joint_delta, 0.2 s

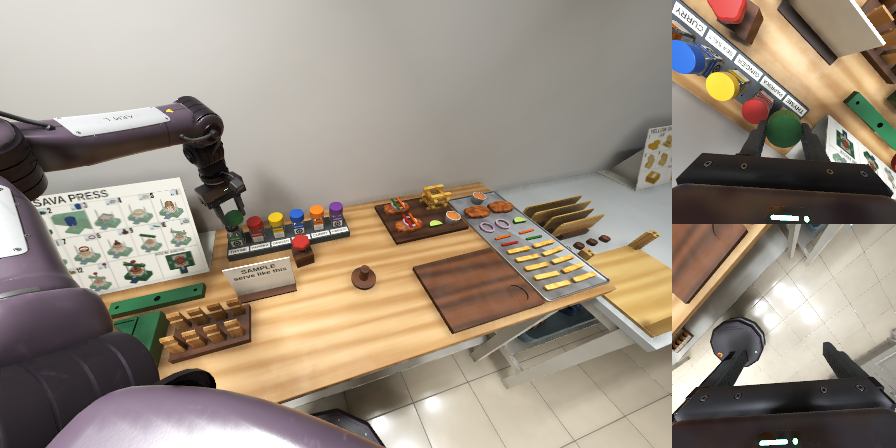R joints 6 130 -15 105 -72 37 103, 362 -506 269, 0 0 -100, 0 -100 0, 110. L joints 132 61 -144 81 -78 22 -6, 486 484 170, 0 -1 -100, -94 33 0, 47. Torso joints 766. Base. Head 20 44. Camera 131 28 620, 67 25 -70, 34 -94 0

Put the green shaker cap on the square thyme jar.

R501501500500499501499500 L427506545423505484435495 B500500500
